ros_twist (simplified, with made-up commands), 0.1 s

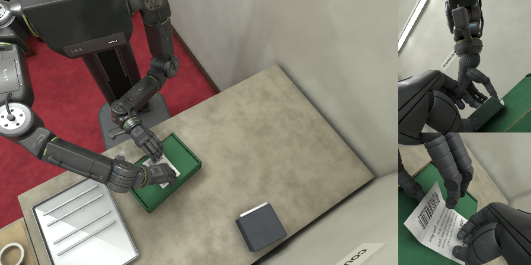R 571 75 90, 14 3 -99, -16 99 1, 11, tips 13 27 104, 17 50 105, 3 52 105, -10 53 102, -23 54 92. L 499 67 113, 75 33 -57, -55 -17 -82, 23, tips 13 -20 104, 18 -57 105, 3 -55 105, -10 -55 102, -23 -56 92. Base. Camera 797 96 950, -37 16 -92, 34 94 3

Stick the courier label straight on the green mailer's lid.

right_twist: {linear: {x: 0.000, y: 0.000, z: 0.000}, angular: {x: 0.00, y: 0.00, z: 0.00}}
right_gripper: {position: 0.014}
right_thumb: {thumb_x: 0.000, thumb_y: 0.000, thumb_z: 0.000}
right_index: {index_x: 0.007, index_y: 0.010, index_z: -0.005}
right_middle: {middle_x: 0.000, middle_y: 0.000, middle_z: 0.000}
right_ring: {ring_x: 0.000, ring_y: 0.000, ring_z: 0.000}
right_little: {little_x: 0.000, little_y: 0.000, little_z: 0.000}
left_twist: {linear: {x: 0.000, y: 0.000, z: 0.000}, angular: {x: 0.00, y: 0.00, z: 0.00}}
left_gripper: {position: 0.035}
left_thumb: {thumb_x: 0.000, thumb_y: 0.000, thumb_z: 0.000}
left_index: {index_x: 0.000, index_y: 0.000, index_z: 0.000}
left_middle: {middle_x: 0.000, middle_y: 0.000, middle_z: 0.000}
left_ring: {ring_x: 0.000, ring_y: 0.000, ring_z: 0.000}
left_little: {little_x: -0.004, little_y: -0.031, little_z: 0.004}
cmd_vel: {linear: {x: 0.000, y: 0.000}, angular: {z: 0.00}}
